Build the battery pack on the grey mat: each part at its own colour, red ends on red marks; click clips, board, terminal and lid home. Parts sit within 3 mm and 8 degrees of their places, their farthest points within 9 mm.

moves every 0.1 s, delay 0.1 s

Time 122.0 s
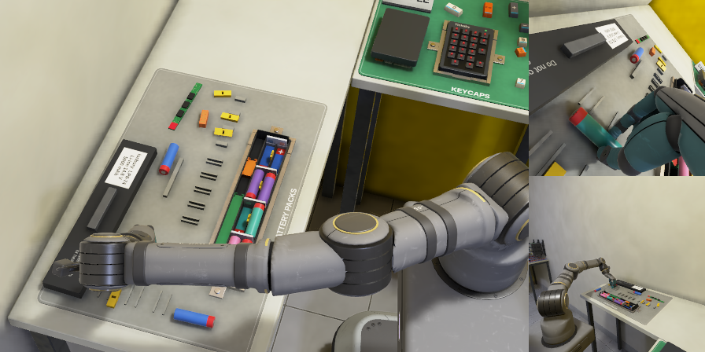C553 R451759400500600500526500597004t513529604i513553605m506537558e525707375

Rm500500497
R500497501
R500491501
R502482502499493500500m500500498e508483494
R505474504498479500500e523465483
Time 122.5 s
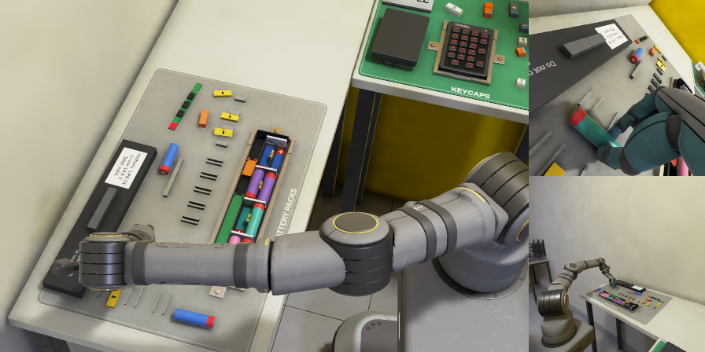C553 R451757400500600500526500597004t512529604i513553605m506537555e526705375

R514472510497465499500
R529476520497456498500
R544483531498452498500
R557491540498450497500
R565497545499449497500
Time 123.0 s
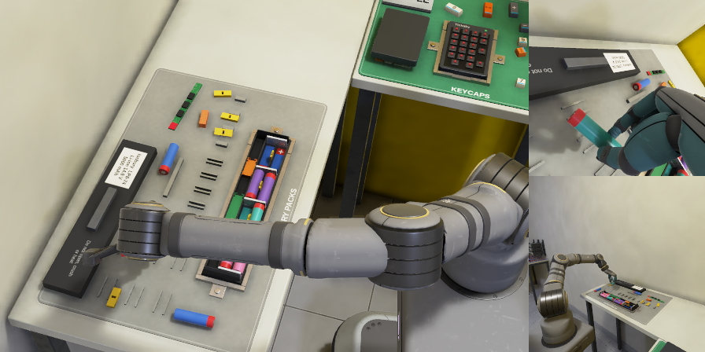C553 R459748406501600497479504598004t512529604i513553605m506537554e545682367

R569502547499449496500e563426548
R567505545499449495500e559433569
R559508539499449495500
R547512529499451495500
R533516520499456496500
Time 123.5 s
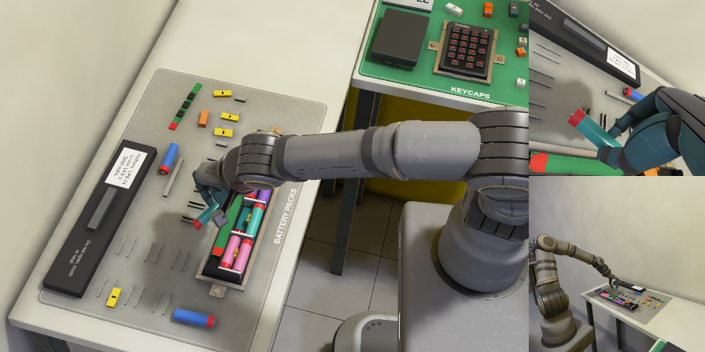C553 R483747423508600499423507563003t512529604i513553605m506537554e567658390

R521516512500465497500
R511510507500478498500
hold
hold
hold
